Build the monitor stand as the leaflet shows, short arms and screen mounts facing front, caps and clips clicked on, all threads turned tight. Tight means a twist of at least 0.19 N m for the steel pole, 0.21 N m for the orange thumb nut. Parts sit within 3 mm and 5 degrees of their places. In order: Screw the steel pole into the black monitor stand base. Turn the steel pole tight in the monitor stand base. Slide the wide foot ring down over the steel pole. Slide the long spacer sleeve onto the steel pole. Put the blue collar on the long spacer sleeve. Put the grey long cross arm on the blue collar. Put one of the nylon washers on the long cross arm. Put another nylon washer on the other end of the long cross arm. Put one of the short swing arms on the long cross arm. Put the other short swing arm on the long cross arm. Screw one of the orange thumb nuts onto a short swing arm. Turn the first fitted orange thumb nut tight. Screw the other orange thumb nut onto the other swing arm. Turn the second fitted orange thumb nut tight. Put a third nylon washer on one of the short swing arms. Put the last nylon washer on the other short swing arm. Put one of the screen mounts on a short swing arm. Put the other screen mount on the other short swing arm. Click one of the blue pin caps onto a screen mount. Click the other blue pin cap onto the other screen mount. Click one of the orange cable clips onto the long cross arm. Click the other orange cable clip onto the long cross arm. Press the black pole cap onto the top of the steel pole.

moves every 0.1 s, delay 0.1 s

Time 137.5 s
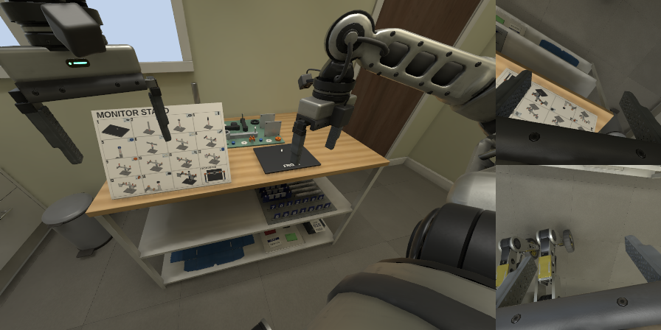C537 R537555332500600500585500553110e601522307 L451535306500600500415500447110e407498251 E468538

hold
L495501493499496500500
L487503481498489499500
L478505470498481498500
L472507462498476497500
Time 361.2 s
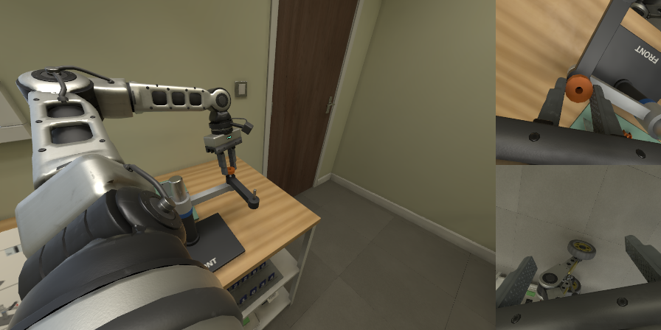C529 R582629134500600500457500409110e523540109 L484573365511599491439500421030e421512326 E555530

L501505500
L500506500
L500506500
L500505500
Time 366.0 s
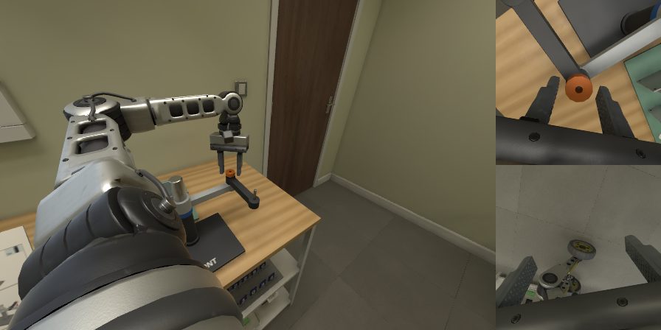C529 R582629134500600500457500409110e523540109 L484575365500599489400500498046e424521332 E555530

L500500500504446501500
L500500499504446502500
L500500499504446503500
L500500500503446504500
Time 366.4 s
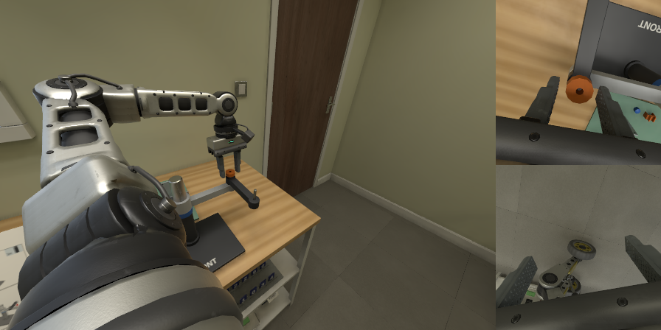C529 R582629134500600500457500409110e523540109 L484575365503600497433500425046e422513328 E555530

L500500500502447503500
L500500500501447502500
L500500500500458501500
L500500500500480500500
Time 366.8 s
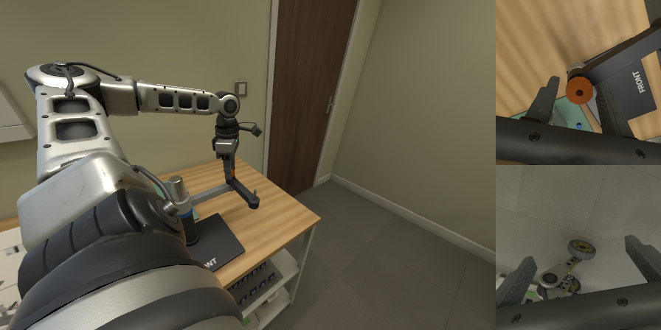C529 R582629134500600500457500409110e523540109 L484575365500600500496500400046e423510328 E555530

hold
L500500500500500500500
hold
L500500500500513500480
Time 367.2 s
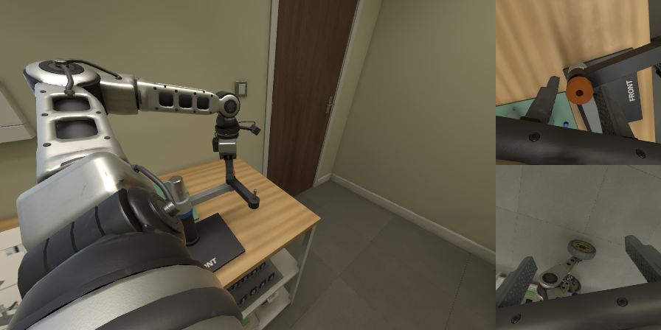C529 R582629134500600500457500409110e523540109 L484575365500600500506500400046e424509327 E555530

L500500500500535500500
L500500500500551500500
L501501500500556500493
L501501500500556500500
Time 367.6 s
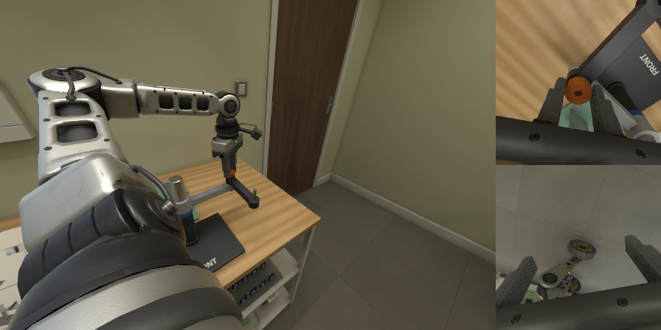C529 R582629134500600500457500409110e523540109 L484575365500600500451500413031e423512328 E555530

L500500500500556500504
L500500501500556499500
L501501501500556499500
L501501501500556499500
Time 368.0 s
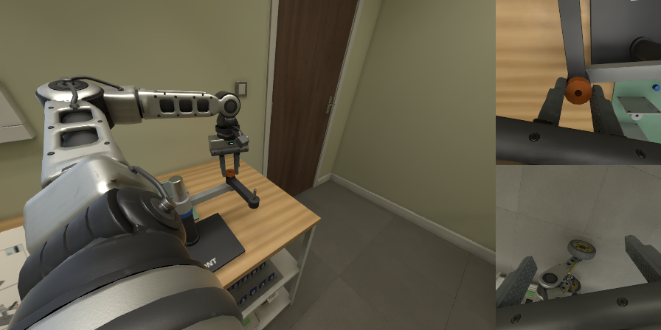C529 R582629134500600500457500409110e523540110 L484575365499600499401499490030e422517329 E555530

L501501500500556499500
L500500500501556499500
L501500500500556499500
L501500500500556499500
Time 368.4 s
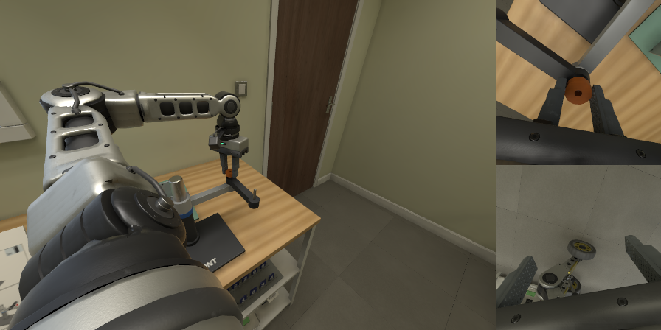C529 R582629134500600500457500409110e523540110 L484575365500600500427500568030e422519330 E555530

L500500501500556499500
L500500501500556499500
L501500500500556500500
L501500500500556500500
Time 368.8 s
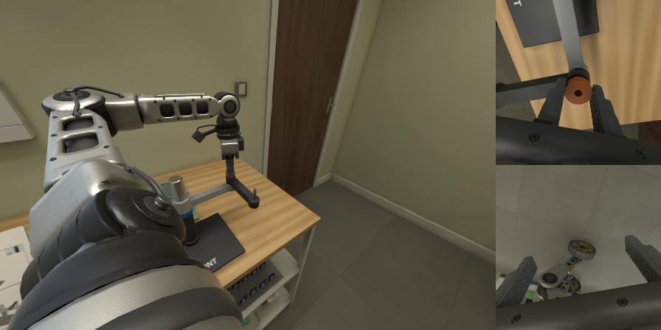C529 R582629134500600500457500409110e523540109 L484575365500600500503500600030e421521330 E555530

L500500500500556499500
L500500501500556499500
L500500500500556500500
L501501500500556500500
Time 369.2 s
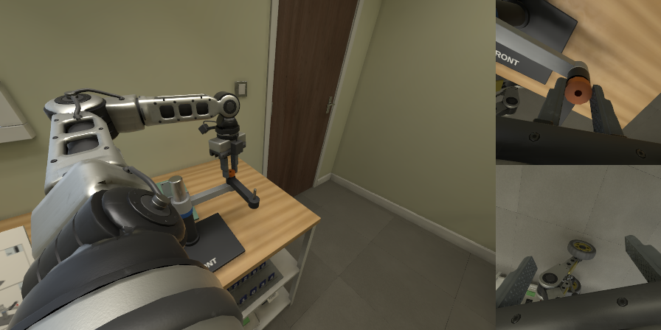C529 R582629134500600500457500409110e523540109 L484575365500600500577500563030e421522330 E555530

L501501500500556500500
L500500501500556499500
L500500501500556499500
L500500500500556499500
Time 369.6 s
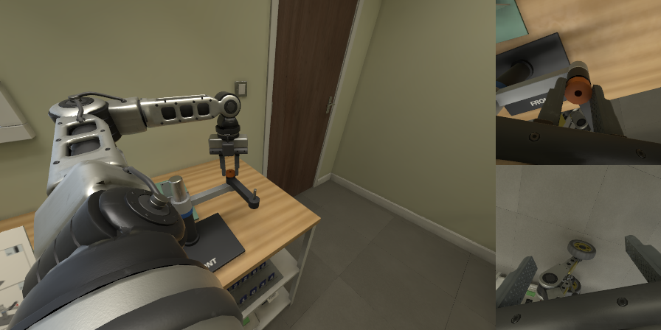C529 R582629134500600500457500409110e523540109 L484575365499600499599500484030e421523331 E555530

L501501500500556499500
L500501500500543499500
L500500500500521499500
hold
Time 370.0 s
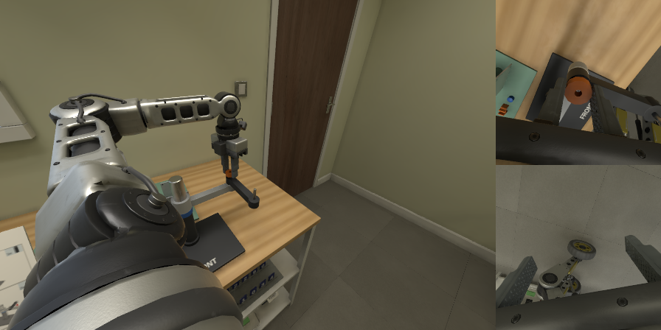C529 R582629134500600500457500409110e523540109 L484575365500600500573500431030e421524331 E555530

hold
L500501500500476500516
L500501500500452500500
L501500500500444499500
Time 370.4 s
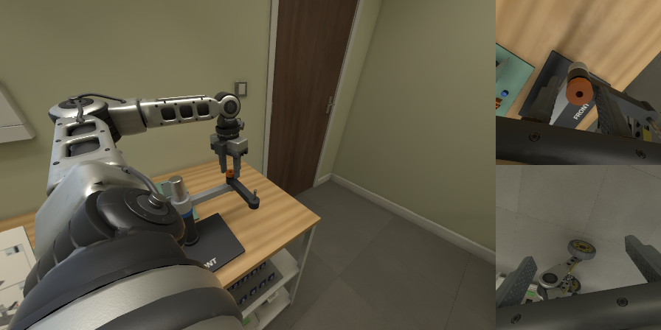C529 R582629134500600500457500409110e523540109 L484576365500600500591500459046e421523331 E555530

L501499500500443500500
L500500500500444500500
L500501500500444500500
L499500500500444500500
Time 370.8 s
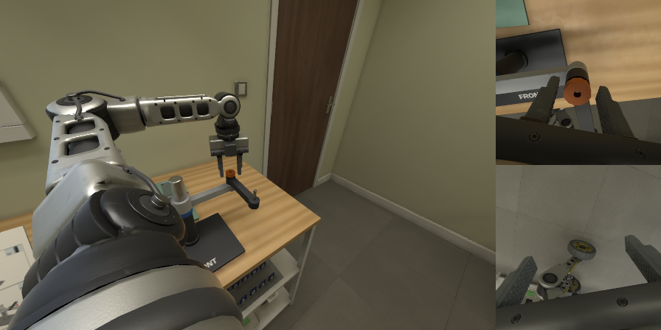C529 R582629134500600500457500409110e523540109 L485575365500600500591500542046e421522330 E555530

L500500500500444500500
L500500500500444500500
L500500500500444500500
L500500500499444500500
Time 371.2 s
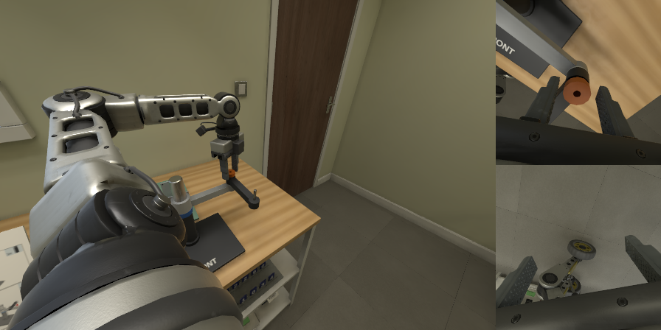C529 R582629134500600500457500409110e523540109 L484575365500600500527499596046e421520330 E555530

L500500500499444500500
L500500500500443500500
L500500500500443501500e500500500
L500500500500444500500
